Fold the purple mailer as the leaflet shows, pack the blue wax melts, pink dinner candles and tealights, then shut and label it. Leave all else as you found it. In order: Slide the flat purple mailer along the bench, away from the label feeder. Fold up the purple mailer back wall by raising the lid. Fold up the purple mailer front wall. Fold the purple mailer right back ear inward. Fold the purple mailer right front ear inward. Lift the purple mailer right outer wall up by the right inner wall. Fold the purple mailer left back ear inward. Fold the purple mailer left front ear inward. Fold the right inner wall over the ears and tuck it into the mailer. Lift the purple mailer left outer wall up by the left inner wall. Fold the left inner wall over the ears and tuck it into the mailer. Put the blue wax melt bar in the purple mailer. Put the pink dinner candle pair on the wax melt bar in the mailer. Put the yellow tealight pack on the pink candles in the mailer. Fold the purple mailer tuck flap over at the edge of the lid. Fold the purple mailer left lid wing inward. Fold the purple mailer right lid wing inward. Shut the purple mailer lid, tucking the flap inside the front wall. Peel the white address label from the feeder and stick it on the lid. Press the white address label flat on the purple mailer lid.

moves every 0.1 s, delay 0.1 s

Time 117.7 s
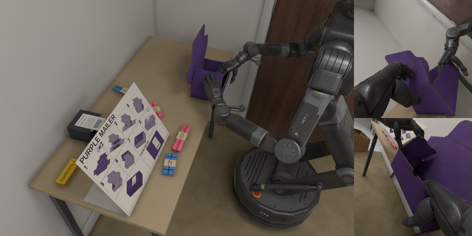C546 R563742558478597486412474461075t515501624i521592625m504591625r487593621l472594607e670707587 L539718520484561578503579439061t515491625i521414625m504415625r487414622l472412610e595703413

L497506518476507509500i501496500
L496507515476507510500i501499500
Rm500509502 L494508512477507511500t500497500r500503500l500501500
L493510510478507512500t501491500i500504500m500502500r500504500l500503500
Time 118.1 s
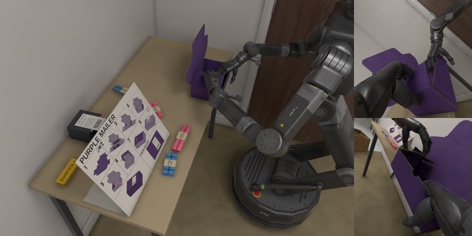C546 R563742558478597486412474461075t515501624i521592625m504591625r487593621l472594607e670707587 L538720526482579558487557419066t515493624i521409625m504415625r487414622l472412610e577691412

L491516508480507515500i500505501
L489522507483507518500
L490520505488506514500t500493499i500505500m500502500r500502500l500502499
Rm501500502 L494512503
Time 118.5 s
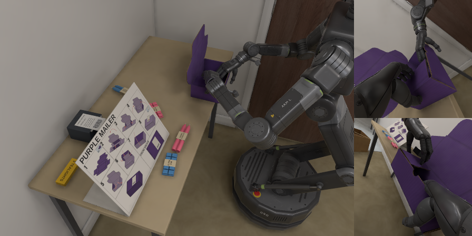C546 R563743558478597486412475461079t515501624i521592625m504600625r487593621l472594607e670707586 L535726528470587540471531410059t515488624i521412626m504416625r487418622l472415610e570687418

Rm501497502 L497504502t500495500i500504500m500502500r500502500l500502500
Rm501494502 Lm500502500r500502500l500502500
Rm500492502 Lt500498500i500502500
Rm500490501 Lt500499500
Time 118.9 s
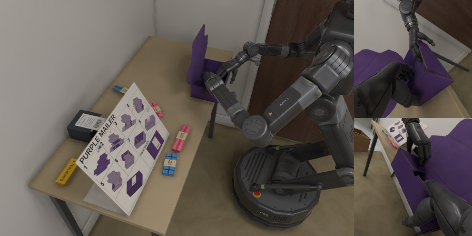C546 R563743558478597486412475461080t515501624i521592625m504601626r487593621l472594607e670707586 L534728528467587537468527409055t515487624i521414625m504419625r488420622l472419609e570687418

Rm500488501 L499502501500500500500t500494500i499504500m500501500
Rm501487501 L499505501498500502500
Ri500501501m501485501 L498507500497500503500t500492500i500505500m500502500r500502500l500501500
Rm501484501 L498508500496500503500i500505500
Rm501483500 L498508500496499503500i500505500m500502500r500502500l500502500
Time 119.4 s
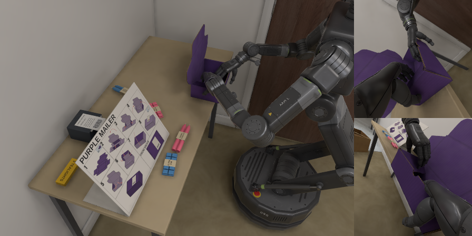C546 R563743557478597486412475460080t515501624i521592626m504601626r487593621l472594607e670707586 L534729527465587535468524409052t515484624i521415625m504420625r488421622l472420609e570687418

Rm501481500 L498509500495499503500t501494499i500506500m500503500r500502500l500502500
Rm501480500 L498509500495499503500r500502500l500502500
Rm501479499 L498508499495500502500
Ri499500499m501480499 L498508498495500502500t501494500i500505500m500502500r500503500l500503500
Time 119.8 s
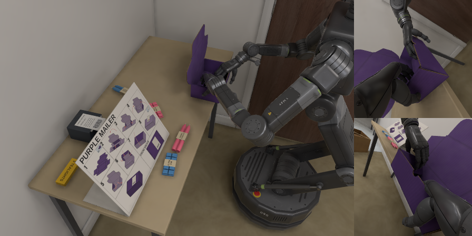C546 R563743557478597486412474460078t515501624i521592626m504597625r487593621l472594607e670707586 L533732527461587530468517407045t515480624i521418625m504423625r488424622l472422609e570688419

Rm501481500 L498507498494500502500t501493500i500505500m500503500
Rm501481500 L498507498494500501500i500505500r500503500
Ri500501500m501481500 L498507498495500501500t501494499i500506500m500504500r500503500l500503500
Rm501480500 L498508498496500501500t501493498i500507499m500505499r500503500l500503500
